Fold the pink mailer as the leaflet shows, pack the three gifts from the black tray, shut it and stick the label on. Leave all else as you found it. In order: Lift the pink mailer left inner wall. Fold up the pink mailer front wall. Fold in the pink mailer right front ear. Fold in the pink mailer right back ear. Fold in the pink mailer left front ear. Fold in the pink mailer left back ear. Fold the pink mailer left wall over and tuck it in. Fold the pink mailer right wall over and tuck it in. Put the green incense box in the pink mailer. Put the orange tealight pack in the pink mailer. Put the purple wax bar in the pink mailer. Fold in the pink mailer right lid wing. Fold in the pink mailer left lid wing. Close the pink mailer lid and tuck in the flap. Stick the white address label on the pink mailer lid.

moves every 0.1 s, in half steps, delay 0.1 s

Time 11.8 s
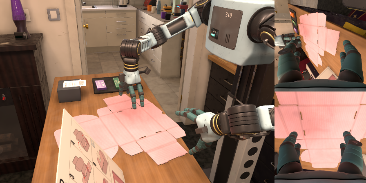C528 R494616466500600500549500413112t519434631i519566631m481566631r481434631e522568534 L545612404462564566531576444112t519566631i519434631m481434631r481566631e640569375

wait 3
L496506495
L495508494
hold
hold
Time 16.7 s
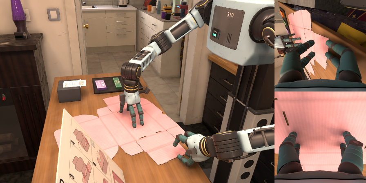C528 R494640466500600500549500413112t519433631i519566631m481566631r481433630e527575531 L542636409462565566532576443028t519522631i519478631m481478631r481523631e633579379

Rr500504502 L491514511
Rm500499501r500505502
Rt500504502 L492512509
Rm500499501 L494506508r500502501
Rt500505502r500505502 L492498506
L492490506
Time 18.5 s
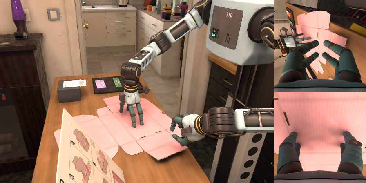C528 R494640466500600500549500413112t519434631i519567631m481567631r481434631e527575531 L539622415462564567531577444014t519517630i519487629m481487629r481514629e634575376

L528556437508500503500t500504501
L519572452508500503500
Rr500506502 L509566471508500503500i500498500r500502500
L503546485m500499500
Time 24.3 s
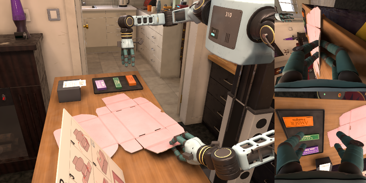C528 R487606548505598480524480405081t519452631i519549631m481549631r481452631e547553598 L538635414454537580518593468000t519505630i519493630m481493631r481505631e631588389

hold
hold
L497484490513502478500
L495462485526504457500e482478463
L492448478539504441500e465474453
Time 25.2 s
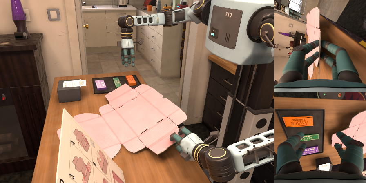C528 R487606548505598480524480405081t519452631i519549631m481549631r481452631e547553598 L537625411467531589551586489000t519506630i519493630m481493631r481505630e623585381

L478472471552492435500
L477480473552488432500i500532476m500537471r500467474
L477486473551484430500
L476492475548482430500
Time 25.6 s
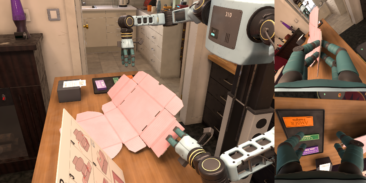C528 R487606548505598480524480405081t519452631i519549631m481549631r481452631e547553598 L534619407472513595580558516000t518507630i519494630m481492631r481504630e613585381

L476496475547480429500
L476500475544476428500e513496497
L476502478540476427500
L473506478536478425500
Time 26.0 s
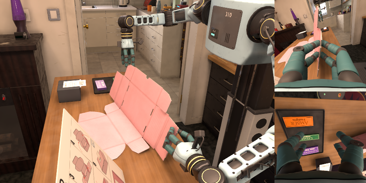C528 R487606548505598480524480405081t519452631i519549631m481549631r481452631e547553598 L530617403464501593592518536000t518507630i519494630m481492631r481504630e611586381

L471510478533482422500
L468516478530484422500
L468520478528486418500
L466526479525488418500
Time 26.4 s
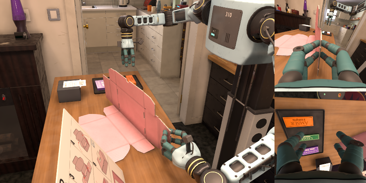C528 R487606548505598480524480405081t519452631i519549631m481549631r481452631e547553598 L526617401456501590587478543000t518506630i519494630m481492631r481504630e611585380

L466530479522490418500m500538470
L469536482519494418500
L470542483518496416500
L471552485518498416500
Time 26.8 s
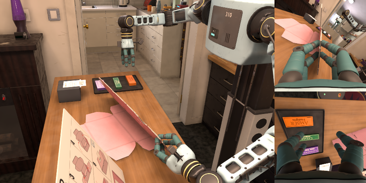C528 R487606548505598480524480405081t519452631i519549631m481549631r481452631e547553598 L522621398453508588566437541000t519506630i519494630m481492631r481504630e607583378

L473558486518498422500
L480552488512500443500
L488542492t500477487r500468475
hold
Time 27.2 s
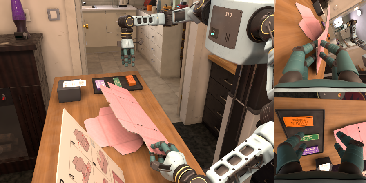C528 R487606548505598480524480405081t519452631i519549631m481549631r481452631e547553598 L518629397457517589532411533000t519505629i519493630m481491632r481503630e596583380

L496514495496502498500
L502486499491504523500t500479488i500535474m500539468r500469476e540492482
L504460502483506551500
L510450505480508572500
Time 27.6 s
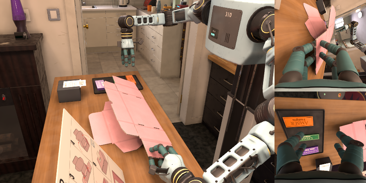C528 R487606548505598480524480405081t519452631i519549631m481549631r481452631e547553598 L518629397457517589535413534000t518505629i519493631m481491632r481503629e598582379

L514450504479512583500
L517460504480514588500
L518468506480518591500i500535473r500470477
L519478507482520589500
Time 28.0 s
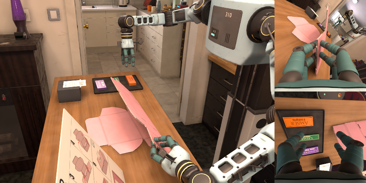C528 R487606548505598480524480405081t519452631i519549631m481549631r481452631e547553598 L520620398457509590570441539000t518505629i519493631m481491631r481503629e603583378

L519484507480522588500
L521494506479524586500
L520498504476526586500
L517504504475530585500e479498503
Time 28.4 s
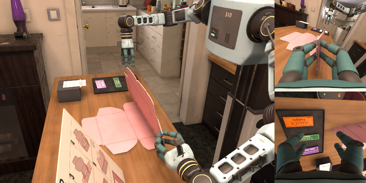C528 R487606548505598480524480405081t519452631i519549631m481549631r481452631e547553598 L524617400466501594593487534000t518505629i519493631m481491631r481504629e601585381

L514508504471534583500e474494501
L512512505468536583500e479490497
R500502487 L512516505464534581500m500539467
R510502441503500500500 L512520505461530581500
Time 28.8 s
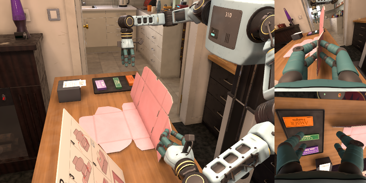C528 R487606548505598480524480405081t519452631i519549631m481549631r481452631e547553598 L528618402482505598592535515000t518505629i519493630m481492631r481504630e596584381

R522500387507500502500 L514524504458526580500
R531500342510500502500 L515532503458522580500
R532498322513500502500 L517540501458520580500
R534498318513500502500e432548405 L514548501461516581500
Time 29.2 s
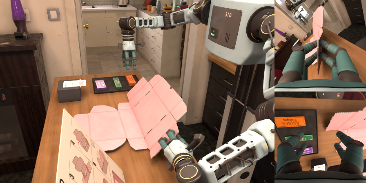C528 R491606531504599484524484404081t519452631i519549631m481549631r481452631e539560589 L531621404491522597568573490000t518505629i519493630m481492631r481504630e600583379

R536498317511500504500 L511556501464512584500
R536498317511500504500 L507570499466508584500
R536500317511500504500 L506580498471504580500
R536502317511500504500e447512358 L502566496480502557500t500479489
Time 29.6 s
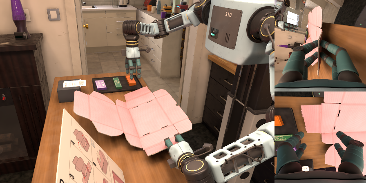C528 R497605502503600492524491403081t519452631i519549631m481549631r481452631e527567567 L533630404484535592528591470000t518505629i519493630m481492631r481504630e607586381

R536510320511500504500e456494359
R533540335510500505500e473496370 L498520494495500512500
R528578360508500503500
R518624404 L496512495
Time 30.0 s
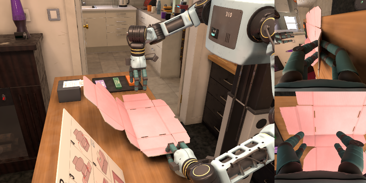C528 R503608475501600499524498403081t519452631i519549631m481549631r481452631e521567543 L533636404477538590509593463000t519505630i519493630m481492631r481505630e608587382

R506646445
R499620477
R496574493498498501500
hold
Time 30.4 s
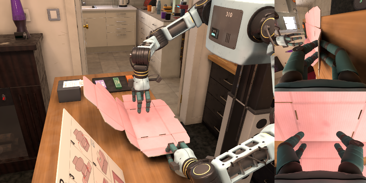C528 R505627466501600501524500403081t519452631i519549631m481549631r481452631e525573536 L533636404477539589509592462000t519505630i519493630m481492631r481505630e609587382

hold
hold
hold
R496504495
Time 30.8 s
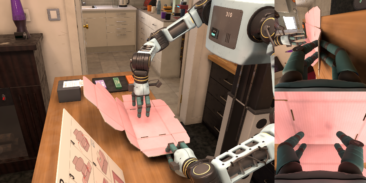C528 R505629466500600500525500403081t519452631i519549631m481549631r481452631e525573537 L533636404477539589510592462000t519505630i519493630m481492631r481505630e609587382

hold
R495504494 Li500536472m500539466r500468477
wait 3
R500530500500504500500
R502554506500506500500
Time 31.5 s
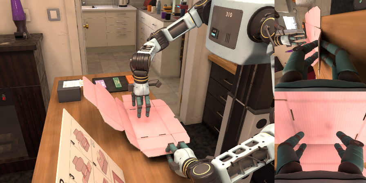C528 R505630466500600500525500403081t519452631i519549631m481549631r481452631e525573537 L533636404477539589510592462000t519505630i519493630m481492631r481505630e609587382

R502568506
R500562503 L497508497500500500500
R499548498 L494496505480500496500
R496534495 L492482515460500490500
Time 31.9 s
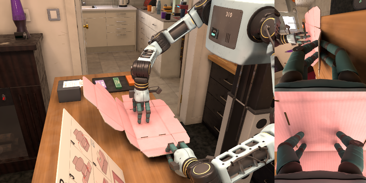C528 R505639467500600500522500403081t519452631i519549631m481549631r481451631e527576537 L533636404477542588510591460000t519505630i519493630m481493630r481505630e610586382

L490466525441500487500e552448450
L489460530439500487500
Rt500501501 L491470523455500491500
Rr500502501 L493484514475500495500
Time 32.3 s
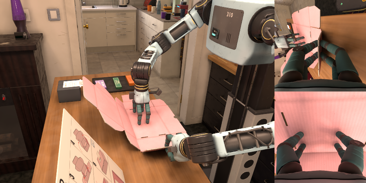C528 R505639467500600500523500403081t519450631i519547631m481549631r481450631e527577537 L532631408482569570516572433000t519505630i519493630m481493630r481505630e615579375

Ri500502500 L494494502
Rt500502501r500503501
Ri500503501m500500501
hold
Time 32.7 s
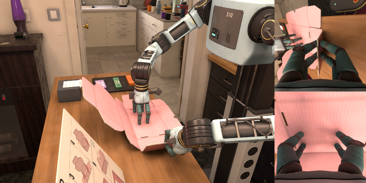C528 R505639467500600500523500403081t519451631i519547631m481549631r481450631e527577537 L532631409482573566517569429000t519505630i519493630m481493630r481505630e615578374

hold
Rr500504501
R496524498i500503500
hold
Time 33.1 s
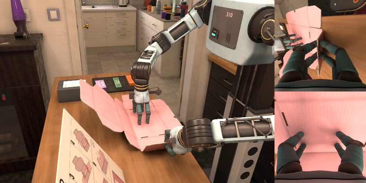C528 R505639467500600500523500403081t519451631i519548631m481549631r481450631e527577537 L532630409482573566517569429000t519505630i519493630m481493630r481505630e615578374

Rm500499500
Rt500502500i500504500
hold
R496524498500502500500r500504500
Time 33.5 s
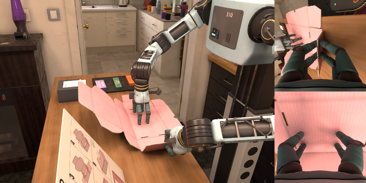C528 R505639467500600500523500403081t519451631i519548631m481549631r481451631e527577537 L532630409482573566517569429000t519505630i519493630m481493630r481505630e615578374

hold
Lt500488494i500523487m500524485r500481489
Rt500502501m500498500r500504501 Lt500499499i500502499m500502499r500498499
Ri500504500 Lt500502500i500498500m500498500r500502500
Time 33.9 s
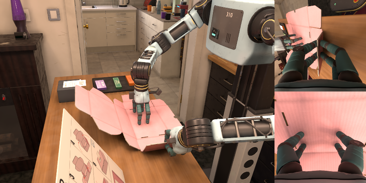C528 R505639467500600500523500403081t519451631i519548631m481550631r481451631e527577537 L532630409482572567517569430000t519505630i519492631m481492631r481506630e615578374

Rr500505501 Lt500503500i500496500m500496500r500503500
Lt500509500i500491500m500491500r500509500
Lt500516500i500487500m500486500r500516500
Rm500497501 Lt500517499i500490500m500490500r500516499
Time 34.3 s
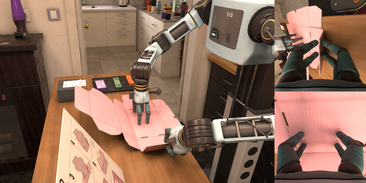C528 R505639467500600500523500403081t519452631i519548631m481549631r481451631e527577537 L532630409482572567517569430011t519513631i519486631m481486631r481513631e615578374

Lm500494500r500513499
Lt500502500r500508499
Lt500497500i500504499m500504499r500497499
Lt500490499i500514496m500514496r500483497
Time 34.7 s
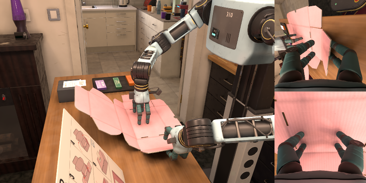C528 R505639467500600500523500403081t519452631i519549631m481549631r481451631e527577537 L532630409482572567517569430031t519526630i519479631m481479631r481528630e615578374

Lt500484496i500524491m500524491r500472492
Lt500483494i500524489m500524489r500472490
Rm500496500 Lt500505502i500487503m500487503r500507502
Lt500511504i500479506m500479506r500514504
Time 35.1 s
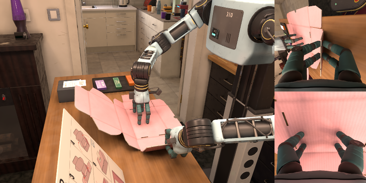C528 R505639467500600500523500403081t519452631i519549631m481549631r481451631e527577537 L532630409482572567517569430002t519513627i519494626m481495626r481512628e615578374

Rt500501500 Lt500512504i500478506m500478506r500515504
Lt500504501i500491502m500491502r500510502
Li500498500m500498500r500504501
Lm500501500r500498500
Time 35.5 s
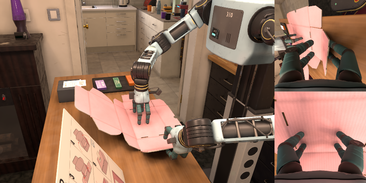C528 R505639467500600500523500403081t519452631i519549631m481548631r481451631e527577537 L532630409482572567517569430031t519524631i519476631m481477631r481526632e615578374

Rt500501501 Li500501500m500501500r500496500
L497500490t500498500i500501500
Rm500498501 L499486480
L504472465r500498499
Rr500505501 L507456449t500498500r500498499
L513448460494508502500r500498499
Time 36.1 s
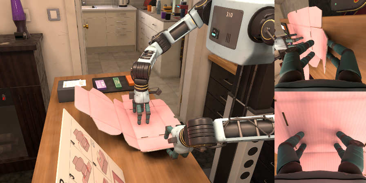C528 R505639467500600500522500403082t519451631i519549631m481548631r481452631e527577537 L533627406482572567517569430030t519523631i519477631m481477631r481524631e617575372

Rm500499501 L523442491479524513500
L530448529463540521500
Ri500502500 L530464556452552527500t500501500
Rt500501500 L526482570448558531500
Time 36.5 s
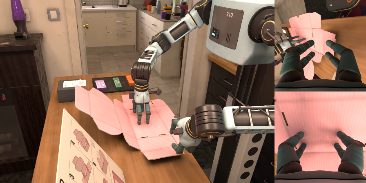C528 R505639467500600500522500403083t519451631i519550631m481547631r481451631e527577537 L538617405484579559502560420028t519522631i519477631m481477631r481522631e621567367

Rm500500501 L521496574446560533500
L514506575446560533500
Ri500500499r500504501 L507516573446560533500
L493528572446560533500
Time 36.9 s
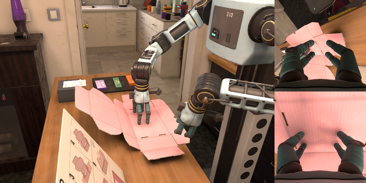C528 R505639467499600500522500403083t519451631i519551631m481548631r481452631e527577537 L542617417485592537465531411029t519523631i519477631m481477631r481522631e618566367

Ri500499500 L474542572445560534500
Ri500498500m500501500 L468554577445560534500
L473560586445560534500r500501500
L490562593445560534500
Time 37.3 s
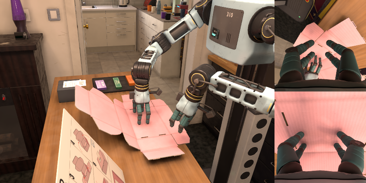C528 R505639467499600500522500403082t519451631i519550631m481548631r481452631e527577537 L539623429477596514434495425029t519523631i519477631m481477631r481522631e610578374

L511560599443560535500
Rr500504500 L537550592443560535500
Rm500502500 L566532575445562537500
Ri500499501 L572514554454552532500
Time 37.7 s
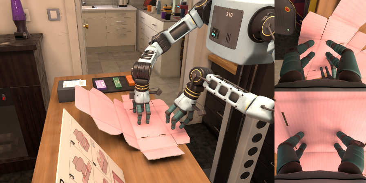C528 R505639467499600500522500403082t519451631i519549631m481548631r481452631e527577537 L542632444460592495418462457029t519523631i519477631m481477631r481523631e605587382

L553504528470534520500
Rt500501501r500503501
Rm500502501
hold
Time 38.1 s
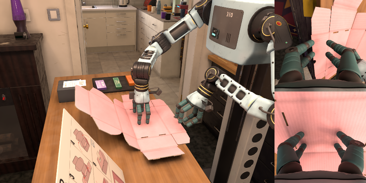C528 R505639467500600500522500403082t519451631i519549631m481548631r481452631e527577536 L550632449448585488418447481029t519523631i519477631m481477631r481523631e607588383

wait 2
Ri500498500m500503500
hold
L493504495
Rr500503500
hold
